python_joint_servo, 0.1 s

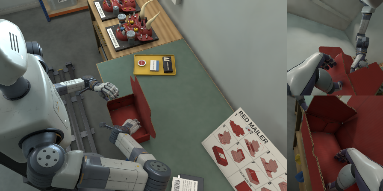R joints 67 24 -126 110 5 -51 90, 371 -1 16, 0 0 -100, 76 65 0, 80, tips 14 0 125, 21 95 125, 4 95 124, -13 96 122, -28 97 106. L joints -19 11 13 82 129 -84 -109, 343 179 90, 41 -86 -31, -26 22 -94, 53, tips 15 -18 124, 20 -86 126, 5 -87 125, -12 -86 122, -28 -88 109. Torso joints 869. Camera 254 -497 1181, 20 50 -84, 93 -37 0
right.servo_j([1.161, 0.414, -2.191, 1.917, 0.084, -0.890, 1.572])
right.gripper.move(0.080)
right.move_thumb(0.014, 0.000, 0.125)
right.move_index(0.021, 0.095, 0.125)
right.move_middle(0.004, 0.095, 0.124)
right.move_ring(-0.013, 0.096, 0.122)
right.move_little(-0.028, 0.097, 0.106)
left.servo_j([-0.338, 0.193, 0.225, 1.434, 2.248, -1.472, -1.907])
left.gripper.move(0.053)
left.move_thumb(0.015, -0.018, 0.124)
left.move_index(0.020, -0.086, 0.126)
left.move_middle(0.005, -0.087, 0.125)
left.move_ring(-0.012, -0.086, 0.122)
left.move_little(-0.028, -0.088, 0.109)
torso.move(0.869)

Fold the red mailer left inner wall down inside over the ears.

right.servo_j([1.138, 0.420, -2.196, 1.897, 0.053, -0.879, 1.582])
right.gripper.move(0.082)
right.move_thumb(0.015, -0.001, 0.125)
right.move_index(0.021, 0.095, 0.126)
right.move_middle(0.004, 0.096, 0.125)
right.move_little(-0.028, 0.097, 0.107)
left.servo_j([-0.336, 0.259, 0.179, 1.518, 2.145, -1.419, -1.873])
left.gripper.move(0.052)
left.move_thumb(0.015, -0.015, 0.124)
left.move_index(0.020, -0.082, 0.126)
left.move_middle(0.004, -0.084, 0.125)
